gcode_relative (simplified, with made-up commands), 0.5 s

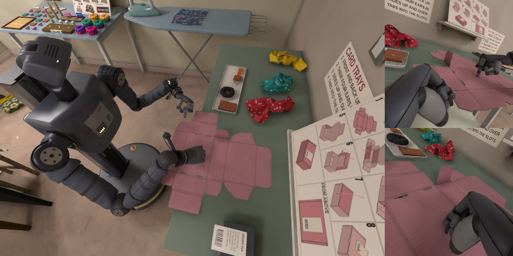R 556 17 816, -1 31 -95, 85 51 15, 0, tips 21 44 80, 17 50 125, 6 44 74, -10 40 66, -22 39 60. L 433 223 824, 17 -87 -47, -96 -4 -27, 0, tips 21 -44 80, 17 -46 124, 6 -43 74, -10 -40 66, -22 -39 60. Base. Camera 678 -343 1605, -19 53 -83, 96 26 -6

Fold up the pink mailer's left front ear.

T1 M100 (index) -0.1 -0.2 -0.4
T2 G91 G1 X-2.1 Y-34.3 Z-2.2 A1.8 B1.1 C-0.1 S0.0
